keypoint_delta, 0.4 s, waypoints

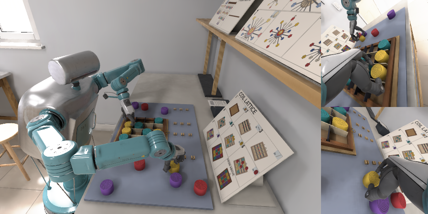R 63 579 501, 1 100 0, 75 -1 66, 25, tips 16 19 107, 16 75 108, 6 43 70. L -167 566 781, -1 100 -1, -62 0 78, 31, tips 16 -16 108, 16 -79 108, 6 -44 64. Base. Camera 616, 1 51 86, 100 -1 0

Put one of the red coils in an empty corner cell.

R496457517511499509488499489t501503499i501495499m500501497 L489477558516501514485500488t499502501i499498501m500501509 B500501500
